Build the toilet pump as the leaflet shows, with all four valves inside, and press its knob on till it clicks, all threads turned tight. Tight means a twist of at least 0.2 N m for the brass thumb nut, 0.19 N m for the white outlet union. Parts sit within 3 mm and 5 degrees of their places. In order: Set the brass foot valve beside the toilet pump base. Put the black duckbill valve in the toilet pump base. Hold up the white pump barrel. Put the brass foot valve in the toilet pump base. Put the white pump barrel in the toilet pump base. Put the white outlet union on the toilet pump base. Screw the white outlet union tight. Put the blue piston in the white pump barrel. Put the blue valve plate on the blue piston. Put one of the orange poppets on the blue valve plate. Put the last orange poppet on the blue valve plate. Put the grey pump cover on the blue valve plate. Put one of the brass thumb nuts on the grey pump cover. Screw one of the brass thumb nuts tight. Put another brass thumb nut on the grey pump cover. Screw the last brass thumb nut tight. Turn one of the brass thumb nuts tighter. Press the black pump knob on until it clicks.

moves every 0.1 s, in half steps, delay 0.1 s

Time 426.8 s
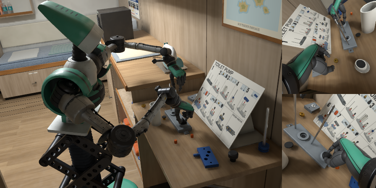C525 R538671538498600506587499549009t516530624i515564625m506544569r490541561l478540555e469637453 L539659607500600500445500583020t515477624i515428625m506456574r490460566l479461560e454601667

hold
Rt500506499i501494499
Rt500502500i500498500
Rt500499500i500501500
Ri500502500
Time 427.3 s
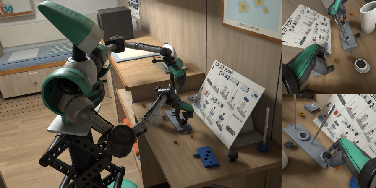C525 R538671538498600506587499549009t516529624i515564625m506544569r490541561l478540555e469637453 L539659607500600500445500583020t515477624i515428625m506456574r490460566l479461560e454601667

R500500500t500499500i500503500
R500498500t500498500i500503500
R500484500t500495500i500507500m500500501r500500501l500500501
R500468500t500495500m500500502r500500502l500499502
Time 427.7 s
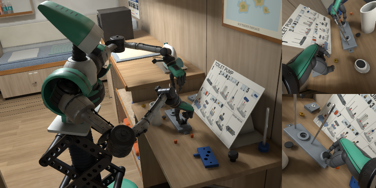C525 R538671538498600506587499549012t516528625i516566625m506544569r490541561l478540555e469637453 L539659607500600500445500583020t515477624i515428625m506456574r490460566l479461560e454601667

R500462500m500499503r500499503l501498503
R500470500m500499503r500499503l501499503
R500480500m500500503r500500502
Rm500501503r500500502
